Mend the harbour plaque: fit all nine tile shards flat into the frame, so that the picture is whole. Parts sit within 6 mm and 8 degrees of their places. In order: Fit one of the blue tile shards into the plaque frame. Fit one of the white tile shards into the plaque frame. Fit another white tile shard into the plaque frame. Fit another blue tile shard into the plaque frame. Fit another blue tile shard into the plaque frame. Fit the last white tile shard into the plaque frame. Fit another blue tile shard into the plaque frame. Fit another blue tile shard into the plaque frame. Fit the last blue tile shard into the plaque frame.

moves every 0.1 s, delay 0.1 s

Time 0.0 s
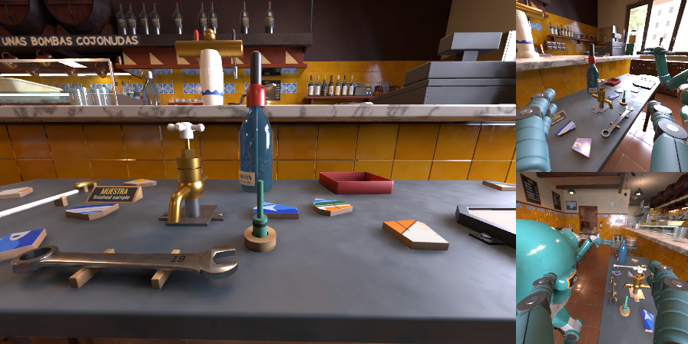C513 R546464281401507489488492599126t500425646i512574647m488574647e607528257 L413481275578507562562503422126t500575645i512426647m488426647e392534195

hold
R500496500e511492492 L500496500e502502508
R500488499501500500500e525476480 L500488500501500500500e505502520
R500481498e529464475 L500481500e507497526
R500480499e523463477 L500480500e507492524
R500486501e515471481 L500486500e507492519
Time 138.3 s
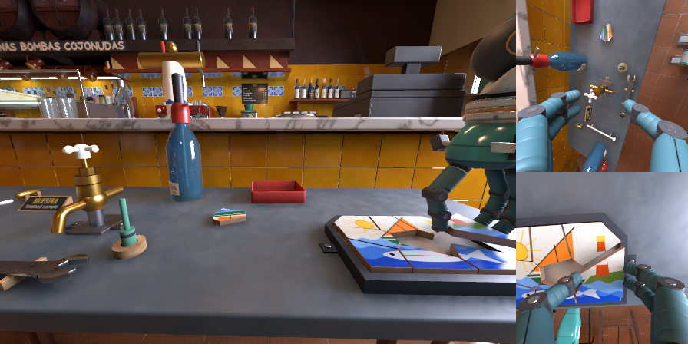C513 R579534309500600500600500497056t500464645i512537646m488537647e631477256 L440462299500590543508543410061t500540646i512462646m488462647e373438258

R500505501
R500506500
R500506500
R500505500
R500505500
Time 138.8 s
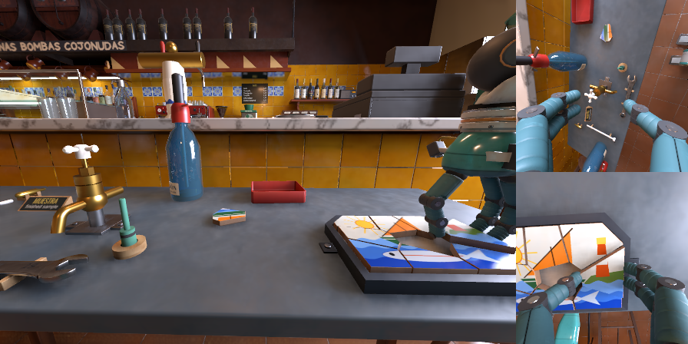C513 R579537310500600500600500498056t500464645i512537646m488537647e631479256 L440462299500590543508543410061t500540646i512462646m488462647e373438258

R500505500
R500500500
hold
hold
hold
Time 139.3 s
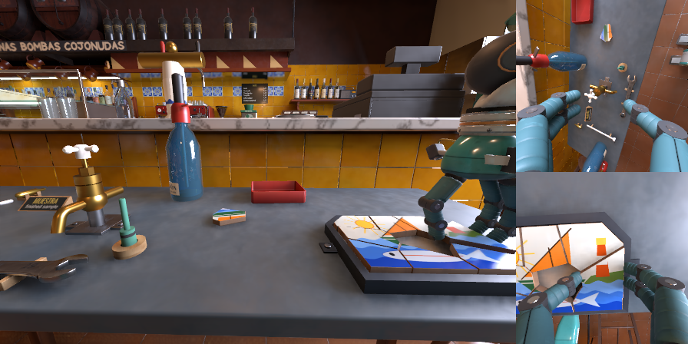C513 R579538310500600500600500498056t500464645i512537646m488537647e631479256 L440462299500590543508543410061t500540646i512462646m488462647e373438258

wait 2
Rt500509499i500493499m500492499
Rt500504500i500497500m500496500
Rt500499500i500501500m500501500
Rt500499500i500502500m500502500
Rt500498500i500503500m500504500
Rt500498500i500503500
Rt500498500m500503500
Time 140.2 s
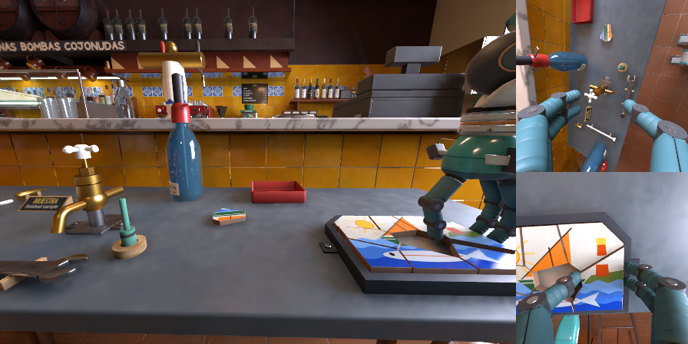C513 R579538310500600500600500498060t500461646i512538647m488538647e631479256 L440462299500590543508543410061t500540646i512462646m488462647e373438258

hold
Rm500502500
Rm500502500
Rm500501500
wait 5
R499500500
hold
Rt500499500m500499500
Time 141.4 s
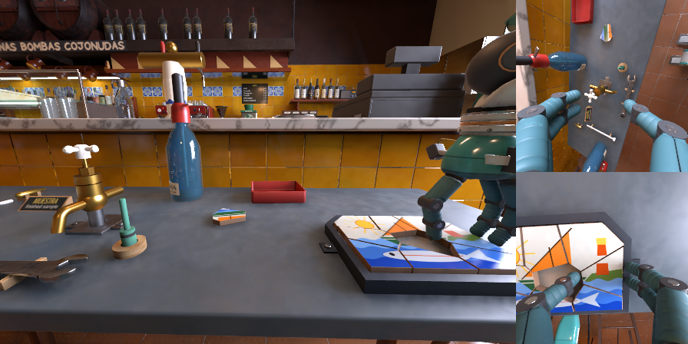C513 R579538310500600500600500498064t500460646i512540647m488541646e631479256 L440462299500590543508543410061t500540646i512462646m488462647e373438258

hold
R500499500
R499490500
R497478500501499500500t500498500i500502500m500501500
R485477504504495499500t500497500m500502500
R468484508508489498500i500502500
R455492511512485498500
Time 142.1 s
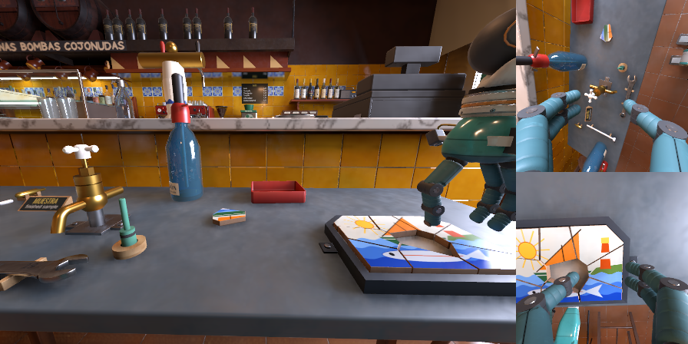C513 R576531310500600503600499501066t500458646i512541647m488541646e630477258 L440462299500590543508543410061t500540646i512462646m488462647e373438258

R450495512515483499500i500501500
R447497513518482500500
R447499513520482500500
R448500513516482500500
R447500514510482500500e470511528
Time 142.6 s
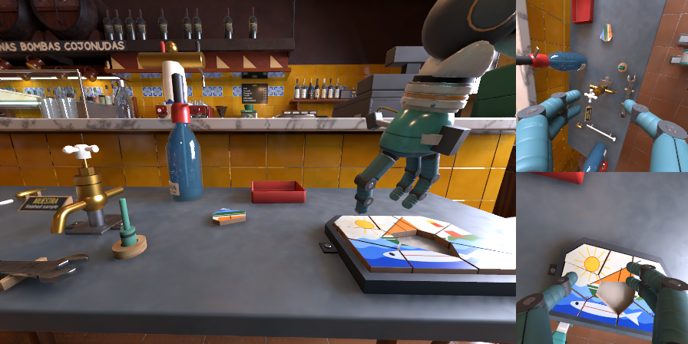C513 R550528318498595531595492531069t500456646i512542647m488542646e619486272 L440462299500590543508543410061t500540646i512462646m488462647e374438258

R447500514505482499500
R448500515503482499500
R448500515502483499500
R448500515502483498500
R448501514501482497500
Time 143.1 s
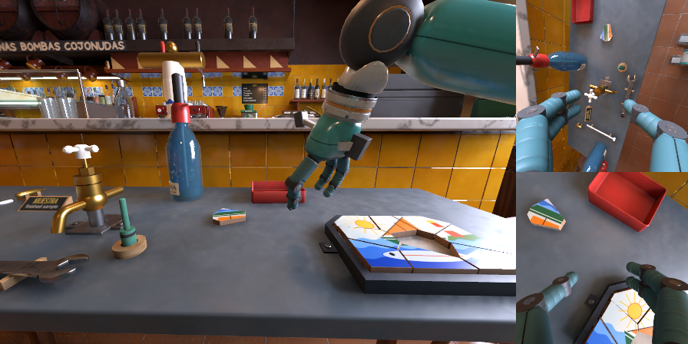C513 R521528326487591539580486559069t500456646i512542647m488542646e600491287 L440462299500590543508543410061t500540646i512462646m488462647e374438258

R447502515499482496500e454494521
R447504516494483494500e447489521
R447506516489483491500
R454511514486484489500
R463516512486486489500
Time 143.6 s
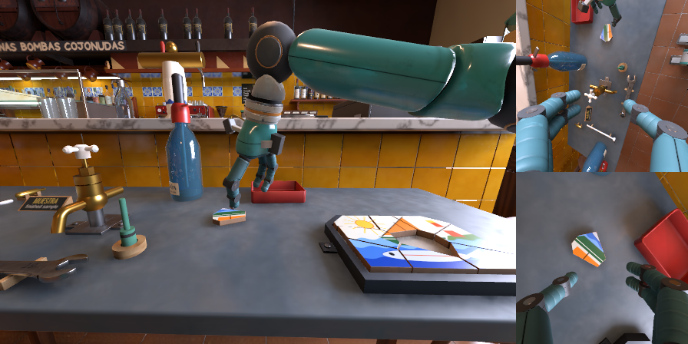C513 R493530334485596526554486583069t500456646i512542647m488542646e572487299 L440462299500590543508543410061t500540646i512462646m488462647e373438259

R477518508486490490500
R490516505487493491500
R498510503491496494500
R500505501
hold
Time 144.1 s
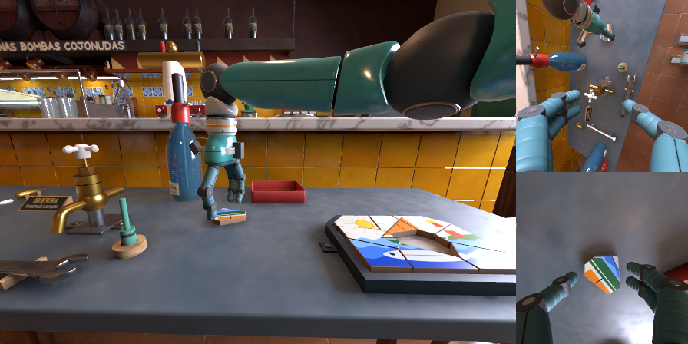C513 R482538338500600500537500593069t500456646i512542647m488542646e547484300 L440462299500590543508543410061t500540646i512462646m488462647e374438259

hold
hold
R500501501
R500502501501501500500
R500503501501502500500
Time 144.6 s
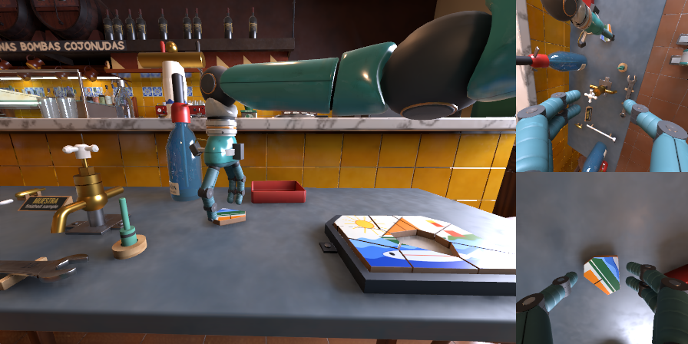C513 R482538338500600500537500593069t500456646i512542647m488542646e546484300 L440462299500590543508543410061t500540646i512462646m488462647e374438258

R500503501
R500504501
R500505500
R500506500
R500506500t500502500i500498500m500498500
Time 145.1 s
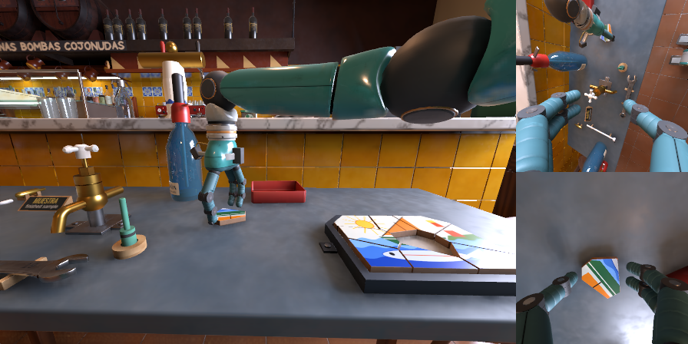C513 R482540338500600501539499592069t500456646i512542647m488542646e546485300 L440462299500590543508543410061t500540646i512462646m488462647e374438258

R500506500t500505500i500495500m500495500
R500505500
R500504500t500505500i500495500m500495500
Rt500505500i500495500m500495500
R500500500t500505500i500495500m500495500
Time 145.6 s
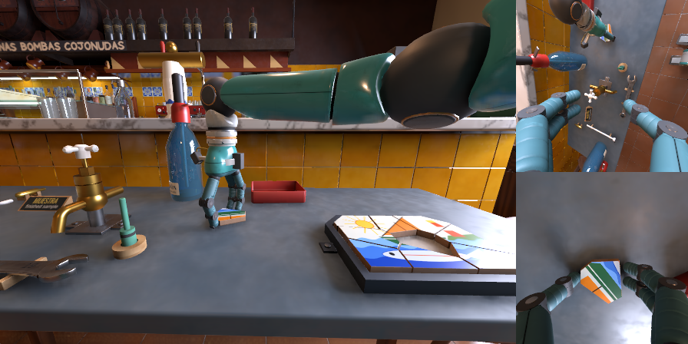C513 R482543338500600501539499592060t500461645i512537647m488537646e546486300 L440462299500590543508543410061t500540646i512462646m488462647e373438258

Rt500505500i500495500m500495500
Rt500500499i500495500m500499500
Rt500499500i500495500m500501500
Rt500503500i500499500m500498500
Rt500506500m500497500
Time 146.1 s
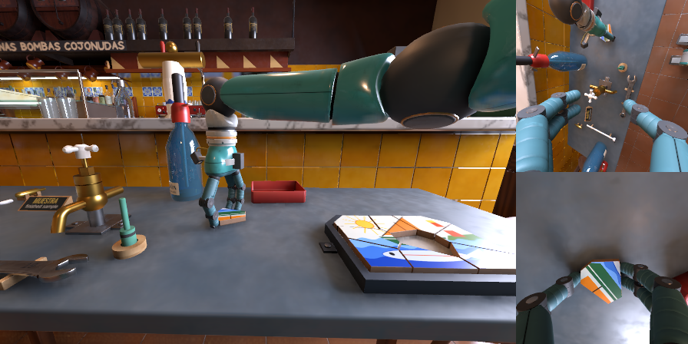C513 R482543338500600501539499592055t500461645i512532647m488535647e546486299 L440462299500590543508543410061t500540646i512462646m488462647e373438258

Rt500508499i500498499m500496499
Rt500510498i500494499m500493499
Rt500511498i500492499m500492499
Rm500491499
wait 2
R500491500
R500482500
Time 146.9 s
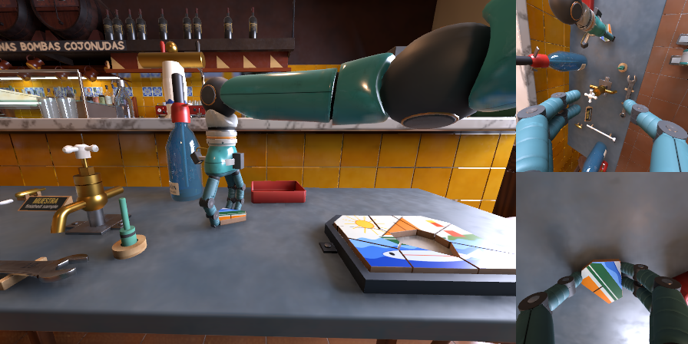C513 R482543338500600501539499592052t500464645i512533647m488534647e546486299 L440462299500590543508543410061t500540646i512462646m488462647e374438258

R502479499504496502500
R505482498508491504500
R511484496512486506500
R515486494515482506500
R521489491516478504500
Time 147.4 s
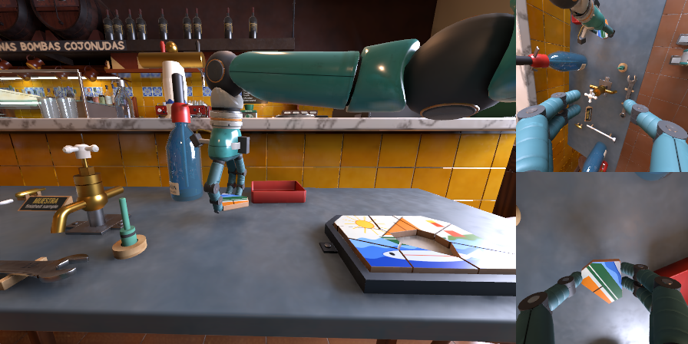C513 R484533337494599511528491596052t500464645i512533647m488534647e556484301 L440462299500590543508543410061t500540646i512462646m488462647e374438258

R525491489517476501500
R528493488518475499500
R528495488517474496500e546494490
R530496488512473492500e539488491
R531496488508473488500
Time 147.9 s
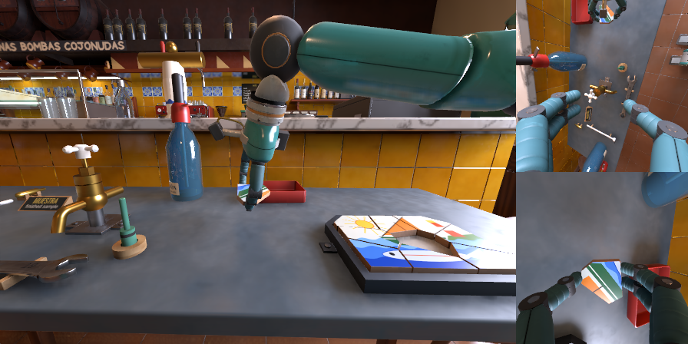C513 R497529332481591536485461591052t500464645i512532647m488534647e581484297 L440462299500590543508543410061t500540646i512462646m488462647e373438258

R531498488505473485500
R531498489505472485500
R532499489504473485500
R533500488504473484500
R532499489504472484500
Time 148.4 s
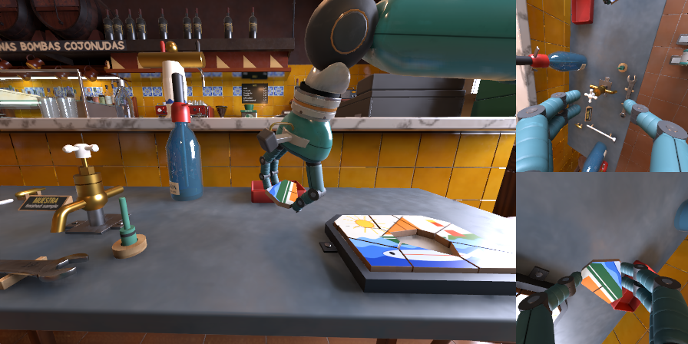C513 R514527326484591538434462565052t500464645i512532647m488534647e597476292 L440462299500590543508543410061t500540646i512462646m488462647e374438259

R532500489504472485500
R531500489503473485500e524483483
R531500488503473484500
R531499489501472484500
R531501489498472485500
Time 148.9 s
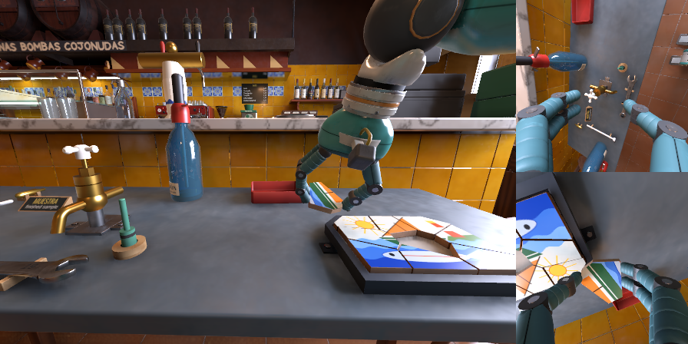C513 R532527320491592538403482519052t500464645i512532647m488534647e610469283 L440462299500590543508543410061t500540646i512462646m488462647e373438258

R531500490496473485500
R531500490495473486500
R530501490492472487500
R530502490490472488500
R530502491489472490500
